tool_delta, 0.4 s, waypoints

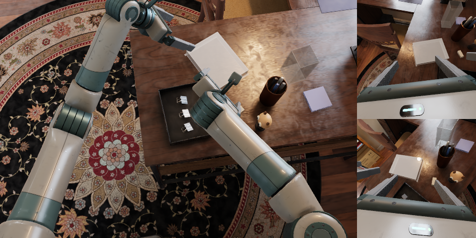R 125 907 405, 23 79 57, 67 29 -68, 128. L -2 904 604, 56 79 25, 50 -8 -86, 128. Camera 1069, -1 95 32, 100 1 0

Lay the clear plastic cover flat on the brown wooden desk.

done
